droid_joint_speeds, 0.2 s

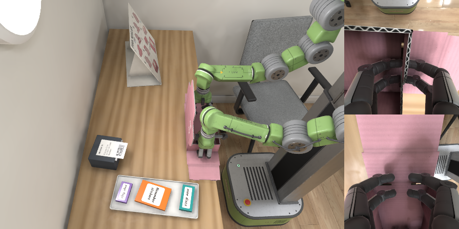R joints -3 -9 50 52 144 116 -33, 493 -165 12, -2 4 -100, -100 3 2, 24, tips 18 -20 131, 18 21 131, -18 18 130, -18 -19 131. L joints -18 6 25 64 142 115 68, 506 59 -1, 2 0 -100, 2 100 0, 0, tips 18 10 129, 18 -5 128, -18 -7 129, -18 8 129. Torso joints 765. Base. Camera 722 608 976, -7 -61 -79, -100 5 5

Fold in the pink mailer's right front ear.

[0.24, -0.02, 0.04, -0.01, -0.11, -0.03, -0.24, 0.81, 0.000, 0.000, 0.000, 0.000, 0.000, 0.000, 0.000, 0.000, 0.000, 0.000, 0.000, 0.000, 0.01, 0.00, 0.00, 0.00, 0.01, 0.00, -0.01, 1.00, 0.000, 0.000, 0.000, 0.000, 0.000, 0.000, 0.000, 0.000, 0.000, 0.000, 0.000, 0.000, 0.000, 0.000, 0.000, 0.00]
